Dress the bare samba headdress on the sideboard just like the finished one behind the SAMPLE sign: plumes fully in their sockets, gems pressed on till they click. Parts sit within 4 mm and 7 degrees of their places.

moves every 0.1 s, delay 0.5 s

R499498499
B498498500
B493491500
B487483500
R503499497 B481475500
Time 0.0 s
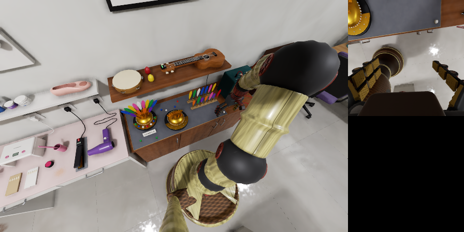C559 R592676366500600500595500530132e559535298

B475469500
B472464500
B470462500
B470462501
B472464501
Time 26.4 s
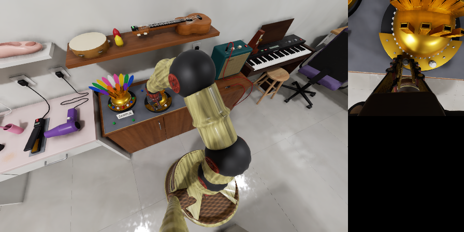C559 R464683380494598519586495551024e510543305

R501491499500500500509
R500484499
R496478497499502500500
R491477494498505500500
R482483491497509501500
R474491486496513502500
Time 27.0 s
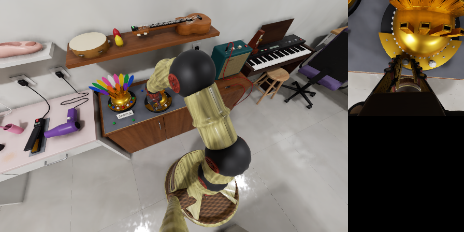C559 R464683380495598518586495551025e510543305

R469497483495516501500
R466497481495518501500
R465499480495518501500
R465500480495518502500
R465502480495518501500
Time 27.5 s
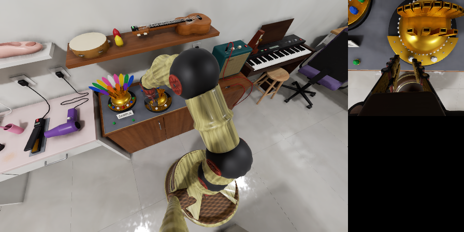C559 R458674378495599516591497542034e511540301

R465502481495519501500
R465503481495518500500
R468504482496517500500
R473509484496514500500
R480512488497511501500
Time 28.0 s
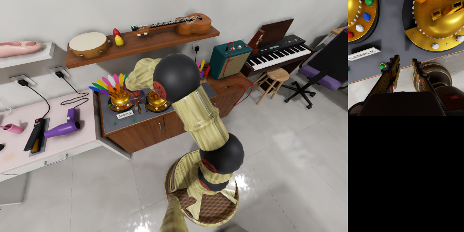C559 R437674366499600507600501507034e499544302

R488514493498507501500
R496513497
R499508499500501501500
hold
hold
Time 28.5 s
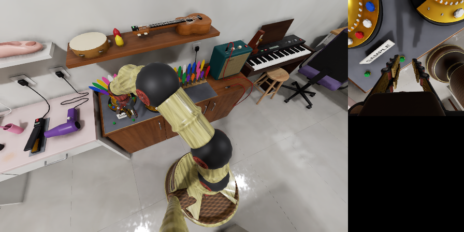C559 R422678358501600501598499480034e490549303

hold
R501504500
R501510501
R501513501
R501510501
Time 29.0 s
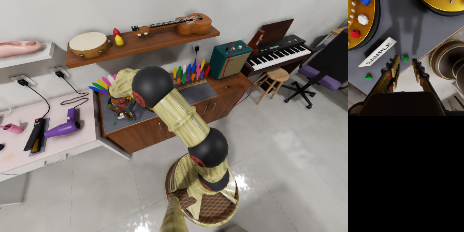C559 R420683357500600500597500475034e487553304

R502506499
R502501499
R501498499
R501497500501500500466
hold
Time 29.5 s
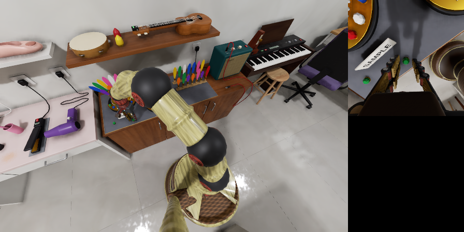C559 R420688357500600499597500475034e485555306

hold
hold
hold
hold
hold
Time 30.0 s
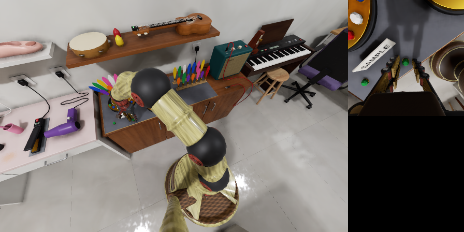C559 R420689358500600500597500475034e485555306

hold
hold
hold
hold
hold
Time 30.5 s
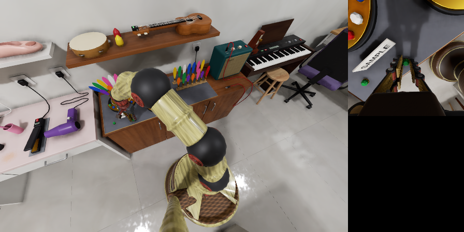C559 R420689358500600500597500475018e485555306

R501490499
R502482500
R506476506
R512476513
R521479524
R529483533499501500500
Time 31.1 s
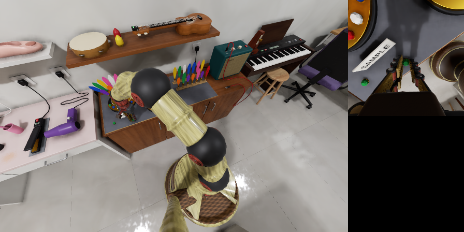C559 R420688357500600500597500475017e485555305

R534486540500502500500
R536488541
R534491537
R529495533500501499500
R522503524
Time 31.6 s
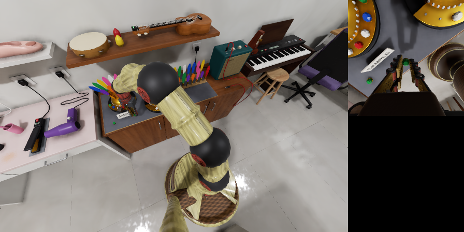C559 R426678365500600500597500475017e490551306

R515512516
R508515507
R503514502
R501507499
R501501499
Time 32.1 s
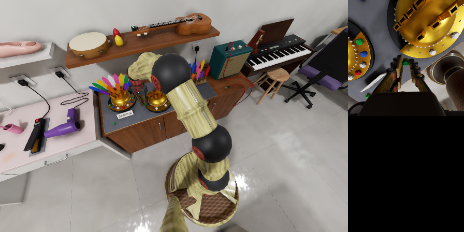C559 R442674385500600499596500473017e498551314

hold
hold
hold
R501501500
R501503500
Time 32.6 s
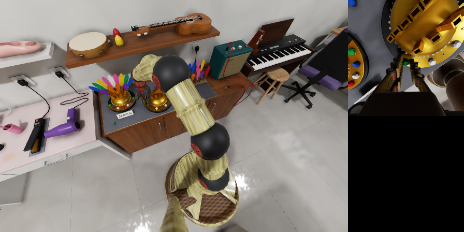C559 R445681388501600500596499473017e498554318

R501503500
R501503500
R501503499
R501504499
R501505499
R501507499
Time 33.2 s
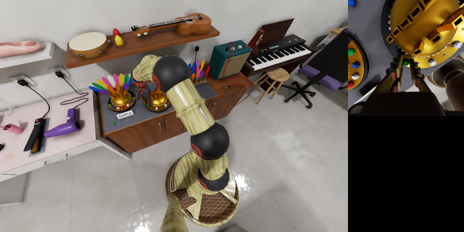C559 R445682388501600499596499473017e498555319

R501510499
R501512499
R501513499
R501515499
R501499500
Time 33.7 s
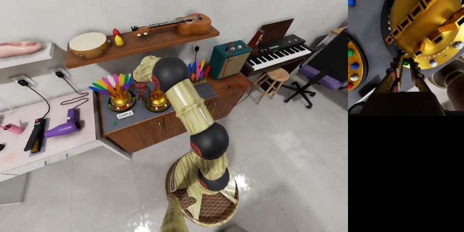C559 R445683389500600500596500473017e497556320

hold
hold
hold
hold
hold
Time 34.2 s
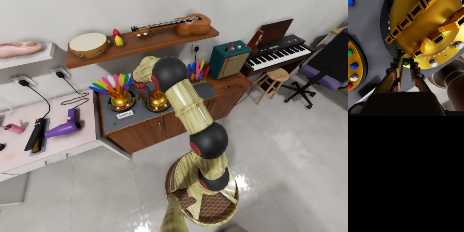C559 R444684390501600500596499473017e496557322

R501498499
hold
hold
hold
R501498499500500500510
R501499499500500500507
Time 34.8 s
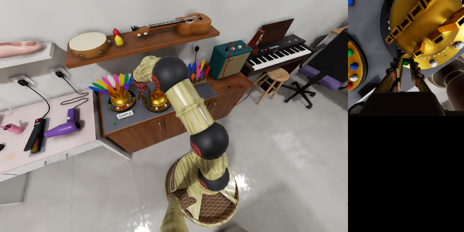C559 R445684388501600499596499473017e497556319

hold
hold
hold
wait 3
R501491500500500501509
R500483501
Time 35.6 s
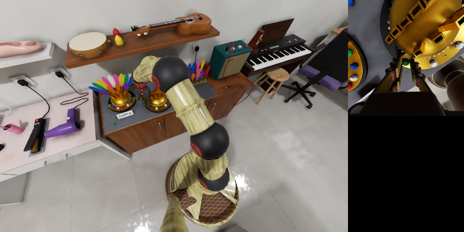C559 R445684388501600500596499473023e497555319

R498474504502500501500
R496470510503499501500
R491468523505498502500
R488469535507497503500
R492475542509496503500
R499480545510496503500
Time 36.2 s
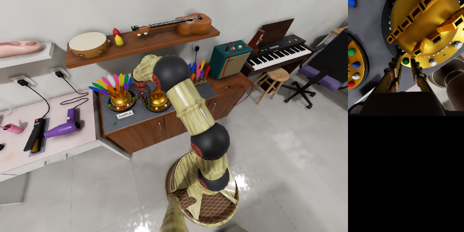C559 R445681388500600500596500473024e498554318

R509492544510497503500
R517504542510497503500
R523516540509496503500
R527524537507496502500
R529530535504497501500
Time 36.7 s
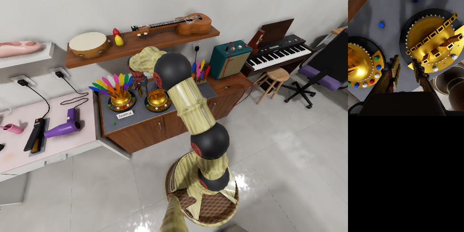C559 R440666402496599510597506477033e499552319

R528529534501498500500
R525524532498498499500
R522518528496498498500
R516513520496498498500
R510508513497499499500
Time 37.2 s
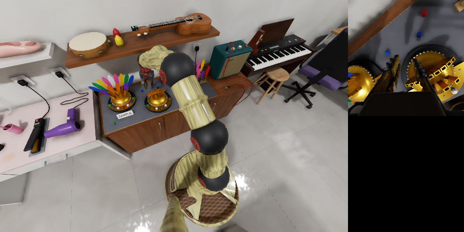C559 R448670425490597524598514485033e503557327

R505503506
hold
hold
hold
R500504500501500499500
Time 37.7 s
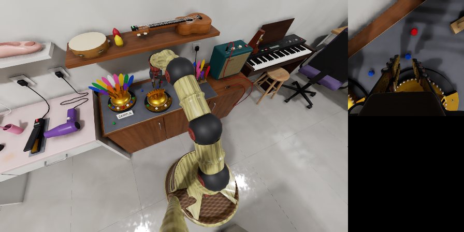C559 R460683441491598519599511489033e505571340

R500509500
R500511500500501499500
R501508500
R501504499
hold
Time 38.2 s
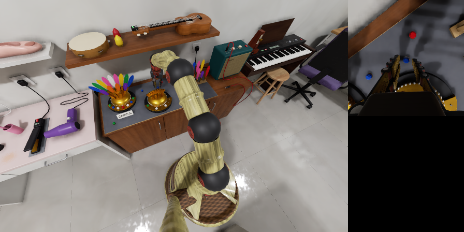C559 R461684442492598518599511489033e506573342

hold
R501498499500500500466
hold
hold
hold
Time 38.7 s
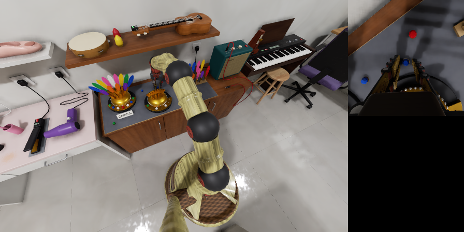C559 R461689443493598518599509488033e504575343

hold
hold
hold
hold
hold
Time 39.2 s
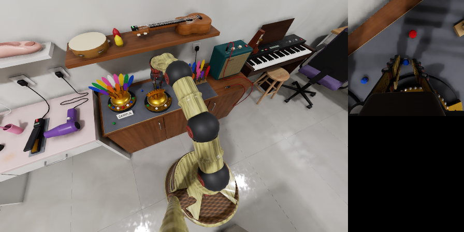C559 R461689443493598518599509488029e504575343

hold
hold
hold
R501491498
R500483494501500501500
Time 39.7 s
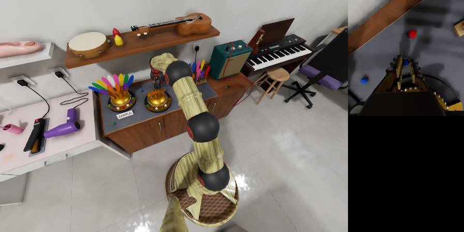C559 R461689443493598518599509488018e504575343

R498476482503502501500
R497472470504503501500
R494465464504504501500
R491459463502505501500
R489459462500506501500
R489462460498506500500
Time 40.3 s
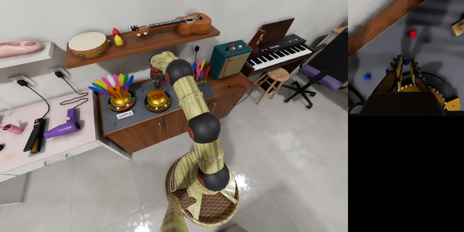C559 R460684439493598520599510487018e505570339

R490471454497506500500
R492481448497506500500
R495494444497506500500
R497505445496506499500
R500520448496507499500
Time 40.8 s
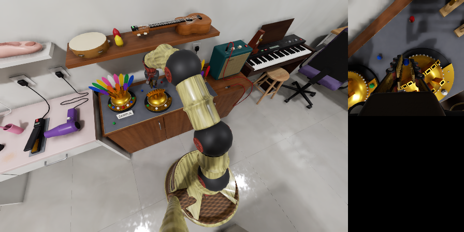C559 R456666422493596526597513479018e507554324

R502530455497507499500
R504536467497505500500
R504535479498503500500
R503528490
R502519496
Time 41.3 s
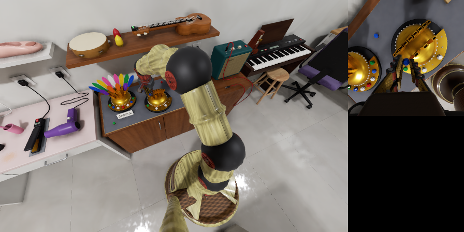C559 R452662395496597523594512468018e508542307

R501508499
hold
hold
hold
R501499499
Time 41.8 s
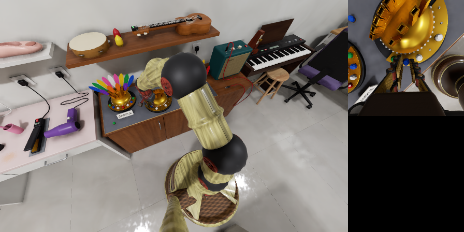C559 R454680382498598520592510462018e506545305

R500500499
R500502499
R500503500
R501504500
R501503499
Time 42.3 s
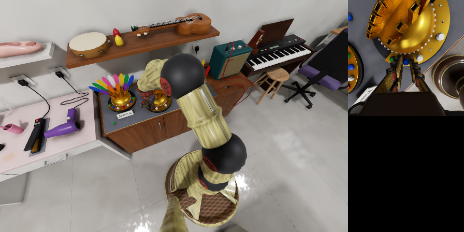C559 R454681382498598520592510462018e505546306

R501503499
R501505499
R501507499
R501509499
R501511499499500500500
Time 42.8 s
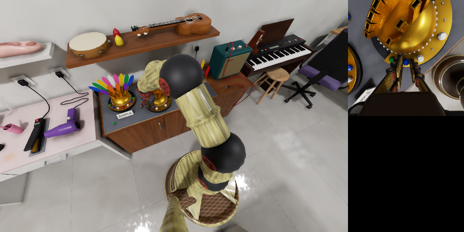C559 R453683382498598520592510462018e504547307

R501512499
R501514499
R500499500500500500500
R501499500
hold
